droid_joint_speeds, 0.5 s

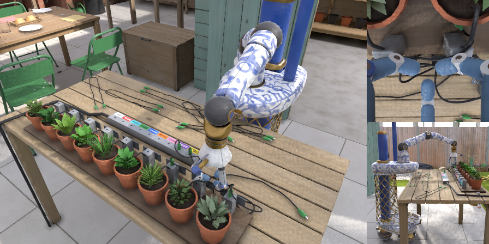R joints -34 62 -36 60 34 68 122, 642 182 108, 1 0 -100, -52 -85 -1, 22, tips 0 -19 132, 16 9 132, -16 9 132. Torso joints 560. Base. Camera 1145 458 736, -64 -49 -58, -60 80 -1

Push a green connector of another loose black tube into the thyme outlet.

[-0.21, 0.04, -0.29, 0.17, 0.01, -0.15, 0.61, 0.84, 0.000, 0.000, 0.000, 0.000, 0.000, 0.000, 0.000, 0.000, 0.000, -0.002, 0.000, 0.000, 0.000]
